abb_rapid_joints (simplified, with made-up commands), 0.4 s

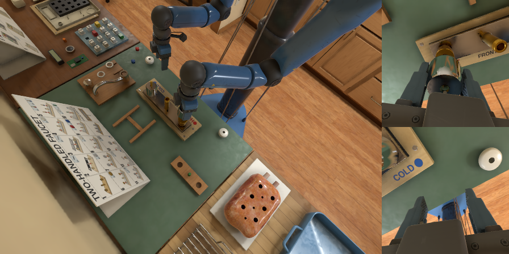R joints 5 -6 116 0 -110 16, 388 -243 981, 0 0 -100, -36 -93 0, 62. L joints -25 19 92 0 -111 -5, 501 21 1022, 0 -1 -100, -50 -87 1, 52. Torso joints 830. Base. Camera 806 243 1702, -37 -21 -91, -71 69 13
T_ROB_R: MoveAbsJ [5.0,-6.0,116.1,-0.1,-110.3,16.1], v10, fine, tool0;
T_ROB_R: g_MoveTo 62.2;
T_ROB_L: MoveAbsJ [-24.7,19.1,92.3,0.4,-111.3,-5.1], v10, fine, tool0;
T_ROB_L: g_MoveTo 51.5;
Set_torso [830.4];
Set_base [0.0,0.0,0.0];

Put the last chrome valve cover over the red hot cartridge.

T_ROB_L: MoveAbsJ [-24.6,17.7,86.7,0.4,-104.3,-5.2], v150, fine, tool0;
T_ROB_L: g_MoveTo 40.3;
Set_base [-0.1,0.1,0.0];
